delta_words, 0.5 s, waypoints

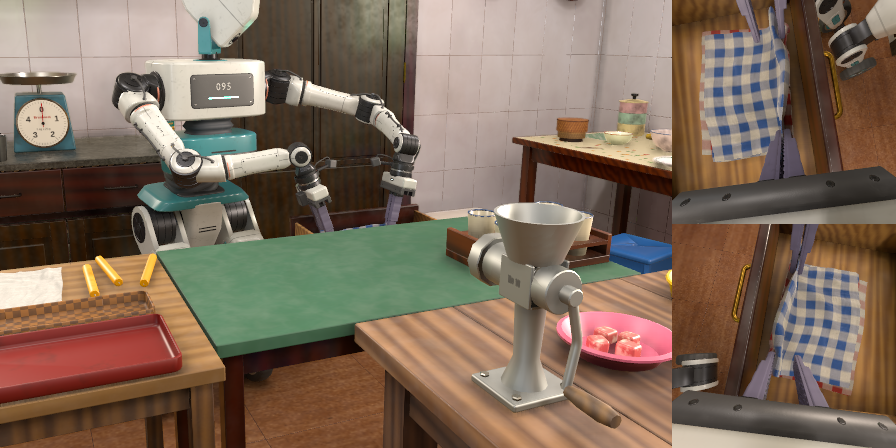R -15 564 1912, 32 94 12, 40 -2 -92, 34. L 162 564 1989, -18 98 -10, -40 2 92, 2. Base. Camera 1240, 0 26 96, 100 -1 0

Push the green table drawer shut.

R up 5 L up 5 tipaway 0 open 32 B500500500
